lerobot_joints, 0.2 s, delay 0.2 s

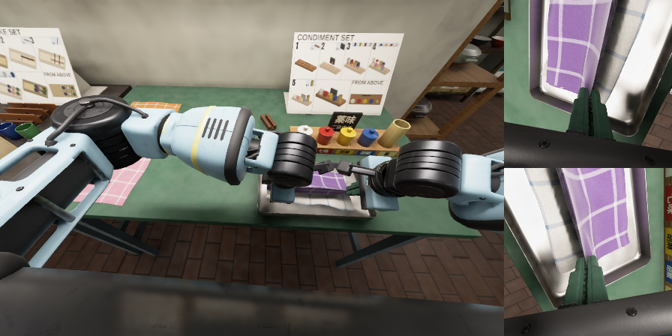R joints 105 61 -82 133 61 -85 -17, 454 -249 60, 37 -1 -93, 93 -2 37, 2. L joints 117 7 -94 106 65 -90 9, 458 -48 58, 36 -1 -93, -93 2 -36, 2. Torso joints 363. Base. Head 4 52. Camera 204 5 457, 61 4 -79, 7 -100 0
{"right_j1.pos": 105.4, "right_j2.pos": 61.3, "right_j3.pos": -81.8, "right_j4.pos": 133.5, "right_j5.pos": 60.9, "right_j6.pos": -85.1, "right_j7.pos": -16.5, "right_grip.pos": 2, "left_j1.pos": 116.8, "left_j2.pos": 6.6, "left_j3.pos": -93.9, "left_j4.pos": 106.1, "left_j5.pos": 64.7, "left_j6.pos": -90.2, "left_j7.pos": 9.0, "left_grip.pos": 2, "t1.pos": 362.9, "forward.pos": 0.0, "left.pos": 0.0, "turn_left.pos": 0.0, "pan.pos": 4.0, "tilt.pos": 52.1}

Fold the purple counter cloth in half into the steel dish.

{"right_j1.pos": 101.0, "right_j2.pos": 63.8, "right_j3.pos": -84.2, "right_j4.pos": 139.3, "right_j5.pos": 50.3, "right_j6.pos": -83.2, "right_j7.pos": -11.7, "right_grip.pos": 3, "left_j1.pos": 115.1, "left_j2.pos": 5.7, "left_j3.pos": -97.6, "left_j4.pos": 110.9, "left_j5.pos": 58.0, "left_j6.pos": -91.1, "left_j7.pos": 15.7, "left_grip.pos": 2, "t1.pos": 362.9, "forward.pos": 0.0, "left.pos": 0.0, "turn_left.pos": 0.0, "pan.pos": 3.9, "tilt.pos": 52.1}
